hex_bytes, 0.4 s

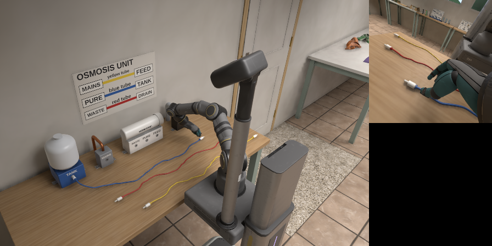R 90 1014 1373, 30 90 31, 71 0 -70, 15, tips 12 20 104, 13 58 105, 6 37 62. Base. Camera 1074, 1 56 83, 100 -2 0

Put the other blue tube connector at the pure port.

7EF8007F2800800800CFD8008008008008008008008008007FE79E800
